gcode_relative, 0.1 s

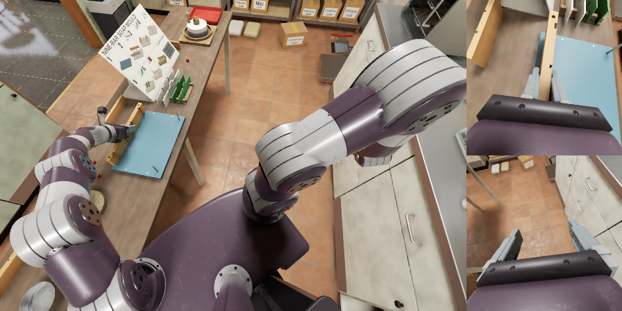R 98 -585 232, 49 -64 -60, -77 -64 6, 94. L 690 69 64, 50 -51 -70, -71 -71 1, 22. Base. Camera -5 -37 771, 39 -26 -88, -56 -83 0

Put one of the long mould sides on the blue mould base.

T2 G91 G1 X-0.3 Y0.2 Z-2.6 A0.0 B0.0 C0.0 S0.0
